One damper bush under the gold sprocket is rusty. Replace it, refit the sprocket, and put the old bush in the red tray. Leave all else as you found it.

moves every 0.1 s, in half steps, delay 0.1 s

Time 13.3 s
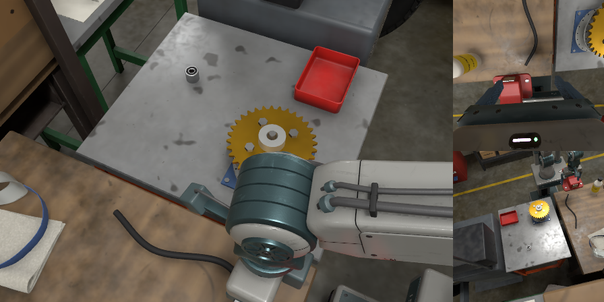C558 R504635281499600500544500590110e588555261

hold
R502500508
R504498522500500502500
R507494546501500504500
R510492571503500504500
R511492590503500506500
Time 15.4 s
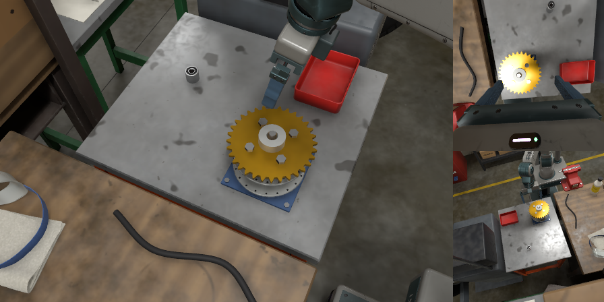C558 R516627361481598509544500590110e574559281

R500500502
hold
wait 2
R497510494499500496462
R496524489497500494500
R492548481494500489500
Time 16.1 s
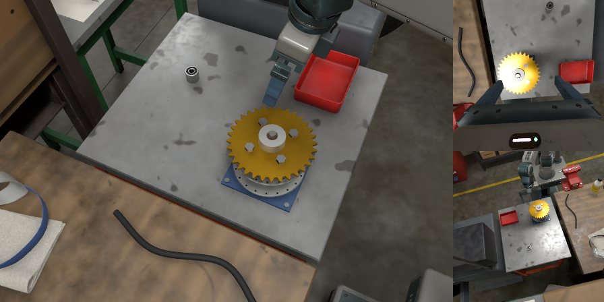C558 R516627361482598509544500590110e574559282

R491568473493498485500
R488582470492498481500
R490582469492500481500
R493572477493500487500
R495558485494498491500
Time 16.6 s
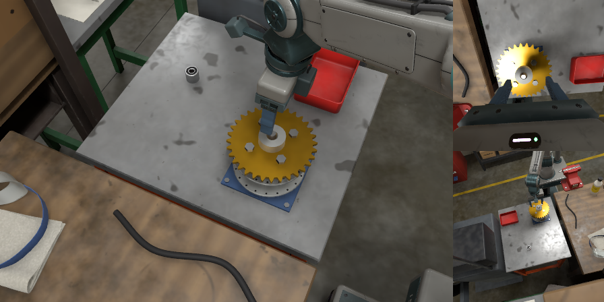C558 R513646354496600502543500590072e566562285

R498544492
R497538496
R500526498
R500516500
R500508500
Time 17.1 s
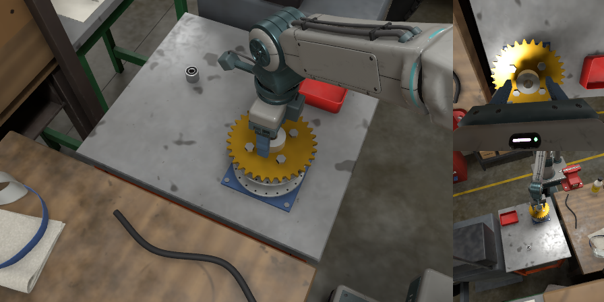C558 R512658352500600500543500590072e562564288

R500504500
hold
R500500500500500500460
R500500500500500500460
R500498500500500500460
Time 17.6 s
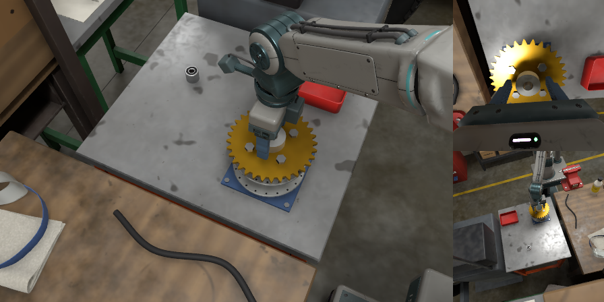C558 R512659352500600500543500590072e562565288

R502500502500500500460
R502500502500500500490
R500500502500500500490
R500500502500500500490
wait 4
R500486502
R500470502
R502450502
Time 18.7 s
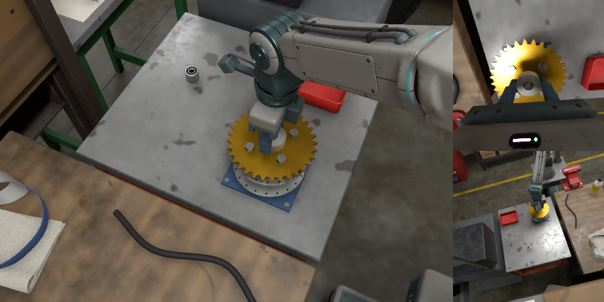C558 R512658352500600499543500590049e562565288

R498442502
R481452508
R460464514
R433480521
R415490526
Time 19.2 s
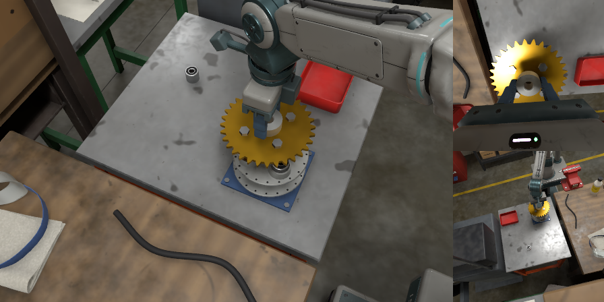C558 R508647353500600500543500590049e562565288

R406500530
R404504531
R406514530
R412528529
R424548527
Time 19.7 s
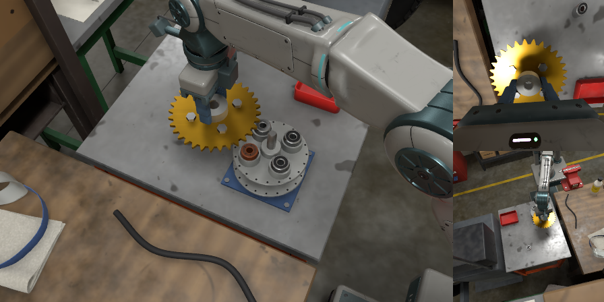C558 R483648362500600499543500590049e544578299

R435564523
R454576515
R471580510
R487570505
R496554501
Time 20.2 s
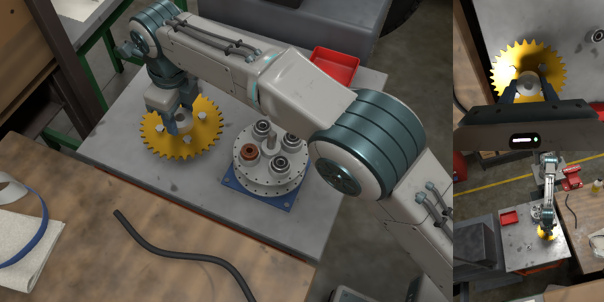C558 R468667367500600499543500590049e531595307

R500534498
R502522500
R502514500
R502510500
hold
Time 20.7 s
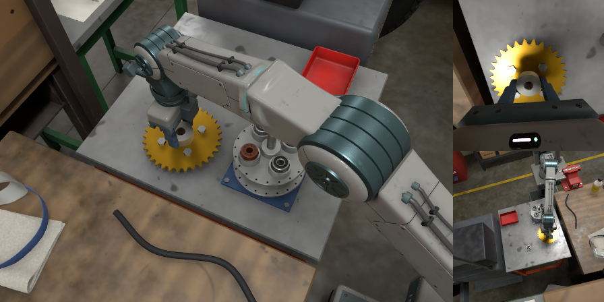C558 R467677367500600500543500590049e530598308

R500500500502500500516
hold
hold
hold
hold
hold
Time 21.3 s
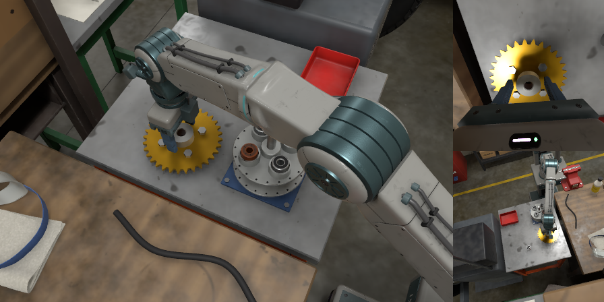C558 R467678367500600500543500590065e529598308

R500484500
R504466497
R517454491500492500500
R533452481498484500484
R552446472498474500500
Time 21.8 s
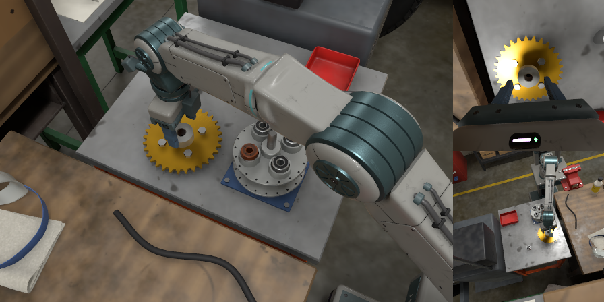C558 R469671366500600500539500592065e531595307

R567444465500466500500
R574446461500462500500
R574452461500462500500
R572456462500464498500
R570458462498464498500
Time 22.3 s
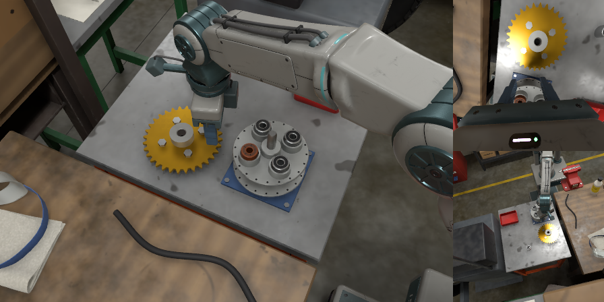C558 R488657356499600501507499600049e547576298

R563466466498468498500
R554476471500474498500
R535490481500482500500
R520502490500488500500
R509506496
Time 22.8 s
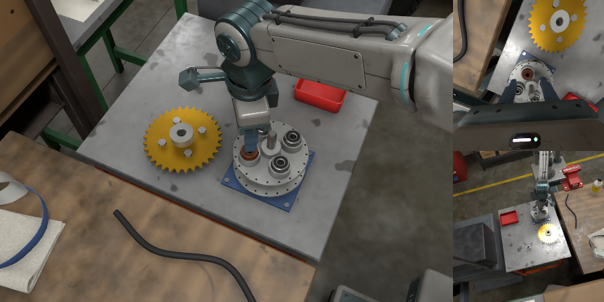C558 R501650348499600500483500599049e561565289

hold
hold
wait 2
R500512500
R500528500
R498542500
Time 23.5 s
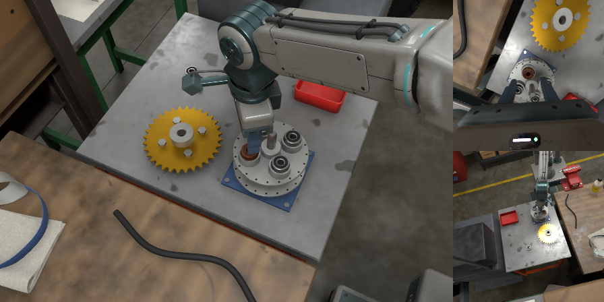C558 R502652348500600500482500598049e562565289

R500548498
R500544500
R500534500
R500518500
hold
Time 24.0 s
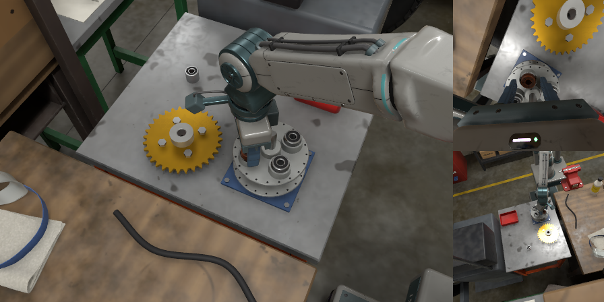C558 R502663348500600500482500598049e559567291

R500500500
R500500500500500500460
R500500500500500500460
R500500500500500500460
R500500500500500500490
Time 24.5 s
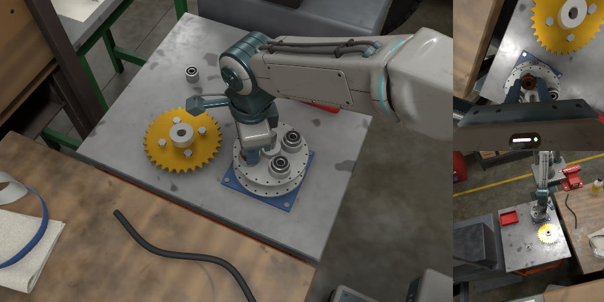C558 R502664348500600500482500598030e559567292

R500500500500500500490
R500500500500500500490
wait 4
R500476500
R500452502
R505430507
R513420516
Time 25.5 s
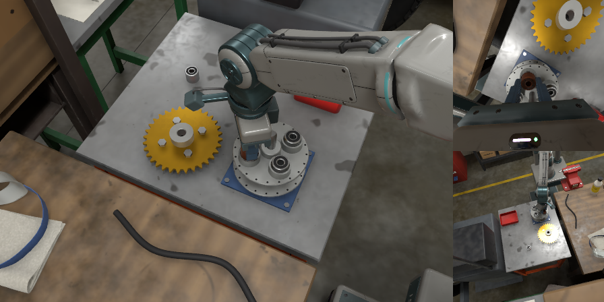C558 R502659348500600500482500598030e560566291

R528432537
R544456557
R555490573
R560514580
R563526582
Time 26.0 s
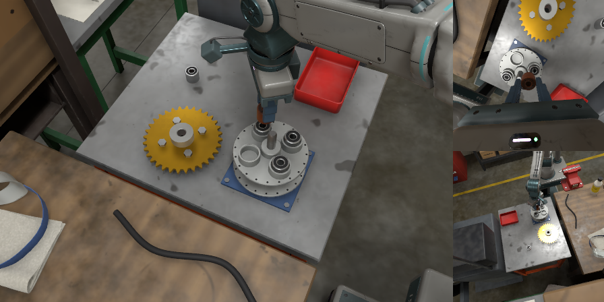C558 R511645360500600500481500598030e564565293

R563532582500500500500
R562534580
R561534582e497526549
R560532580
R560534580
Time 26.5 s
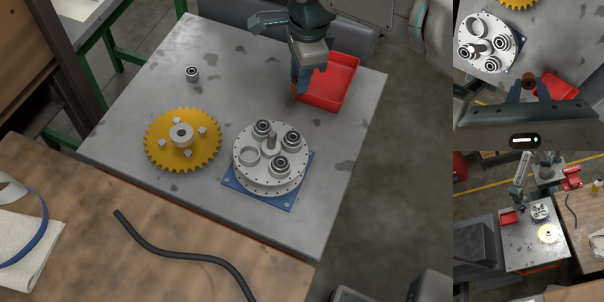C558 R528654382500600499481501598030e565571306

R562536580
R560538578
R552536567
R541534555
R527526535
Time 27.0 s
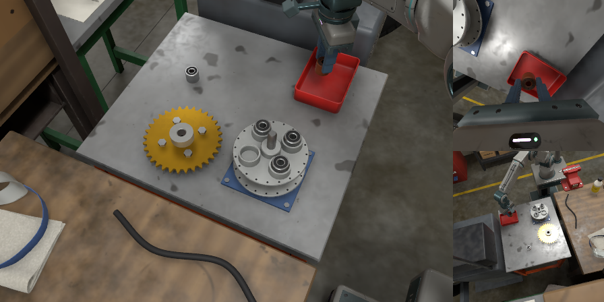C558 R544664403500600499481501598030e568581321

R514520520
R505510507
hold
hold
hold
hold
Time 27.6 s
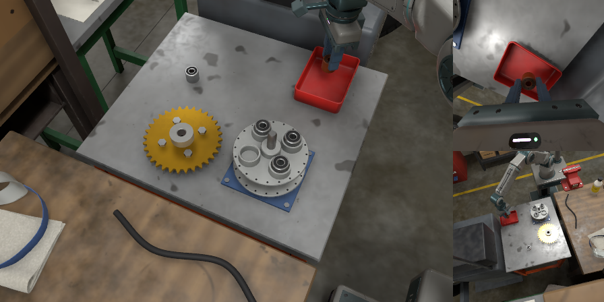C558 R548668408500600500482500598030e569585326

R500514500
R500532500
R500546500
R500548500
R500540498
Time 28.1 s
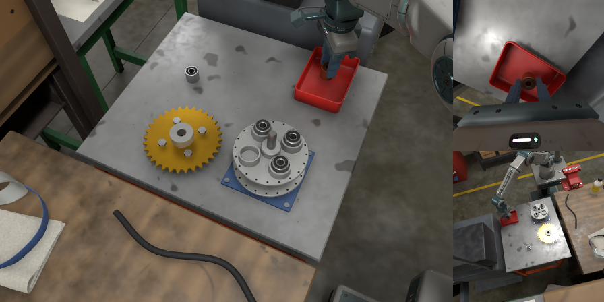C558 R548676408500600500482500598030e568587327

R500526498
R500512500
R500504500500500500519
hold
hold
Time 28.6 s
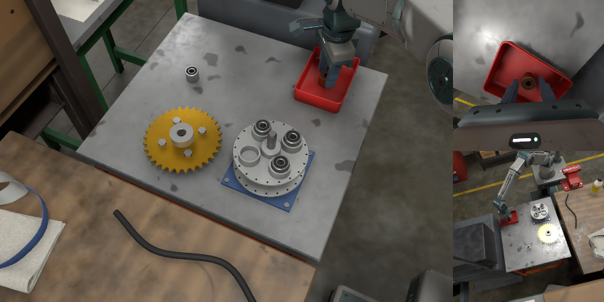C558 R548681408500600500482500598049e568589329

hold
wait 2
R500478500
R496458501
R476458501501506504500
R448470504502514510500
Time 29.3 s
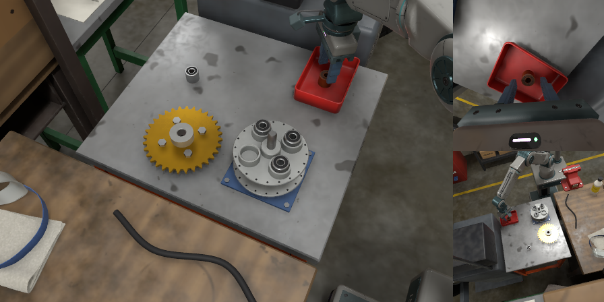C558 R548675408500600500482500598049e568588328

R418478508503522514500
R398482508503528518500
R386488510504530520500
R386488510504532520500
R386490510504532520500
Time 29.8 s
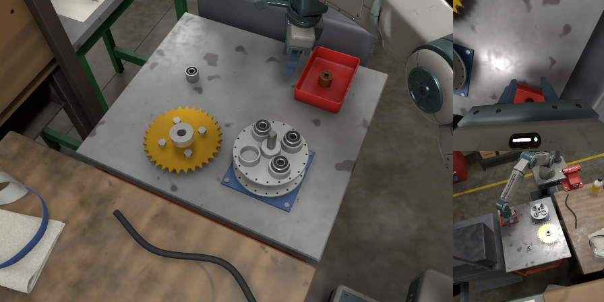C558 R522670411486599505506496600049e562590327

R386490510504530520500
R388492511504530520500
R388492511506530519500
R386494512506530519500
R388496511504530520500
